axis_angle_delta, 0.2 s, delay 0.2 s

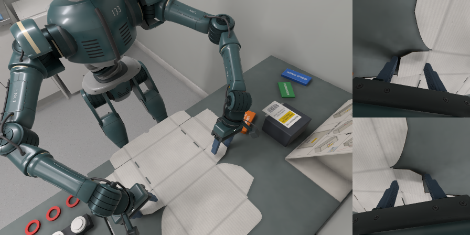R 570 -205 27, -1 30 -95, 1 -95 -30, 60. L 570 129 28, 0 -30 -95, 0 -95 30, 60. Base. Camera 832 -184 701, -56 31 -77, 60 79 -11

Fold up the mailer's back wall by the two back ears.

right position: 0.1 2.0 1.4; rotation: 0.94 0.29 0.15 15.8; gripper: 3.8
left position: 0.1 -2.0 1.3; rotation: -0.94 0.30 -0.17 15.5; gripper: 3.8
base: 0.0 0.0 0.0
